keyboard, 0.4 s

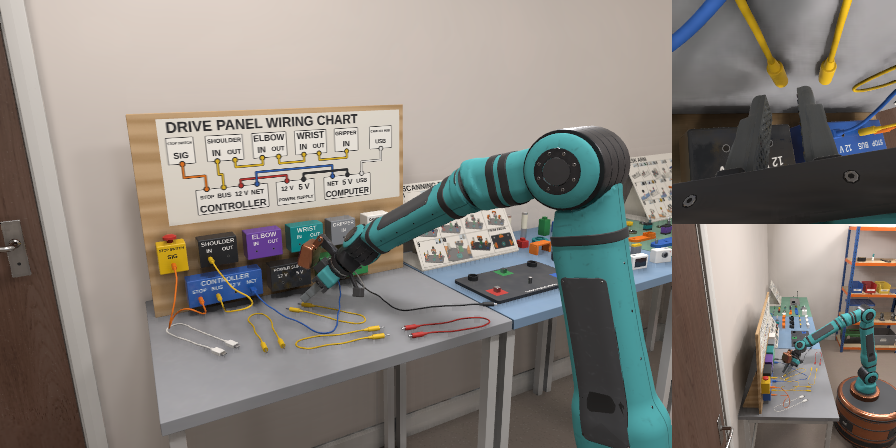R -95 482 1140, -68 69 25, -34 0 -94, 22. Camera 517, -1 24 97, 100 4 0

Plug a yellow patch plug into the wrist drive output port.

> f12 k1 l2
